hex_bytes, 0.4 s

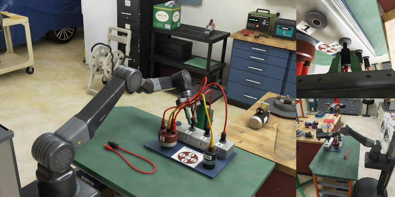R 239 790 1398, 23 77 -59, 93 0 37, 20. Base. Camera 904, 1 43 90, 100 -2 0

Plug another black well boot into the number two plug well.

85780786380780F7FAFFF800800800
